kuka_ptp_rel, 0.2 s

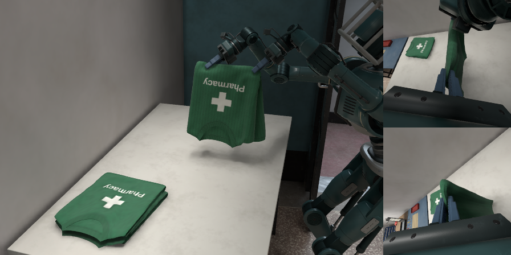R joints 85 13 -41 73 41 -84 70, 681 -84 1210, 79 23 -57, -21 -78 -59, 8. L joints 127 5 -91 89 -100 95 -123, 490 -35 1211, 72 12 -68, -24 -88 -41, 9. Torso joints 363. Base. Camera 624 1528 1658, 7 -91 -41, -100 -8 -1

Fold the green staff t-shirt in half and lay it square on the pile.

R: PTP_REL {A1 -0.43, A2 -1.82, A3 0.48, A4 -2.27, A5 -1.37, A6 3.64, A7 1.56}
R: GRIP(5.5)
L: PTP_REL {A1 -0.10, A2 1.85, A3 -0.98, A4 0.58, A5 -1.15, A6 -0.54, A7 -2.61}
L: GRIP(8.1)
